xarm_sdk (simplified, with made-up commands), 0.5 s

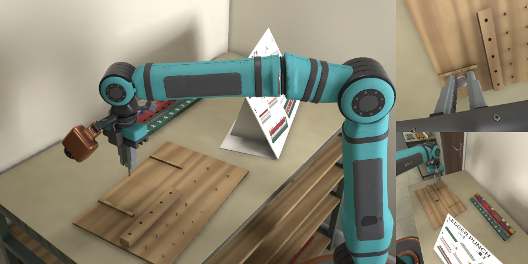R 602 370 152, -1 1 -100, -100 -7 1, 17. Base. Camera -143 1001 878, 53 -65 -55, -78 -63 0
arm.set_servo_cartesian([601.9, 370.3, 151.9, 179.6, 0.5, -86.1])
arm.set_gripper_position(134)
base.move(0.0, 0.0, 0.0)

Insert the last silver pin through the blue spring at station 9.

arm.set_servo_cartesian([715.3, 249.7, 165.6, 179.8, 0.0, -86.1])
arm.set_gripper_position(0)
base.move(0.0, -0.1, 0.0)
